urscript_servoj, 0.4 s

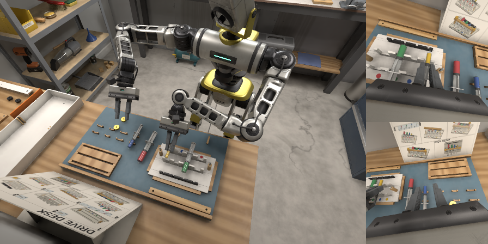R joints 78 78 -77 124 -116 50 34, 493 -266 169, 70 25 -67, 34 -94 0, 30. L joints 64 1 -75 96 -162 107 86, 489 -41 99, 68 14 -72, 19 -98 0, 12. Torso joints 356. Base. Camera 804 201 771, -53 -31 -79, -49 87 -1
servoj([1.3579, 1.3582, -1.3397, 2.1581, -2.0306, 0.8757, 0.6011]) # right
rq_move(184) # right
servoj([1.1093, 0.0257, -1.3155, 1.6809, -2.8228, 1.8703, 1.4929]) # left
rq_move(226) # left
set_torso([0.356])
set_base([0.000, 0.000, 0.0000])

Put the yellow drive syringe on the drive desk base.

servoj([1.3572, 1.3582, -1.3399, 2.1588, -2.0326, 0.8752, 0.6022]) # right
servoj([1.1368, 0.0570, -1.4078, 1.6644, -2.7689, 1.7921, 1.5679]) # left
rq_move(255) # left
set_base([0.000, 0.000, -0.0001])
